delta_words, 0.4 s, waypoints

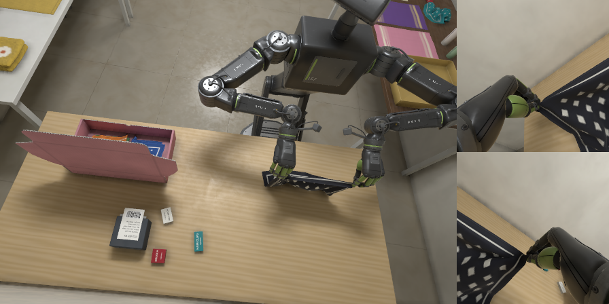R 284 853 318, -5 93 -36, -9 -36 -93, 0, tips 15 44 125, 21 54 127, 4 49 126, -13 47 121, -28 49 109. L 568 854 295, -2 93 -35, 8 36 93, 0, tips 17 -45 125, 24 -54 127, 4 -47 124, -13 -47 122, -27 -49 110. Base. Camera 1082, 9 90 42, 100 -10 0

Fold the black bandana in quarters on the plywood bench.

R left 4 down 26 near 38 tipaway 0t501518493i499487495m501493496r500500500l500500500 L left 3 down 25 near 38 tipaway 0t501480491i496516494m501504498 B500500500
